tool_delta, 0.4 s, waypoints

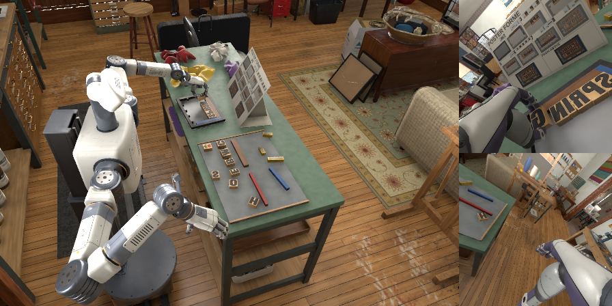R -47 980 632, 0 100 0, 100 0 7, 96, tips 15 -12 123, 21 106 124, 4 106 125, -13 107 122, -28 104 102. L -135 1189 1699, 14 99 6, -91 15 -40, 37, tips 15 -21 124, 24 -73 125, 6 -73 125, -10 -43 56, -22 -42 51. Base. Camera 1249, 2 70 71, 100 -3 0

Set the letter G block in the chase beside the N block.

R500500500 L500502514500498500485t501483496i499509498m500508498r500500500l500500500
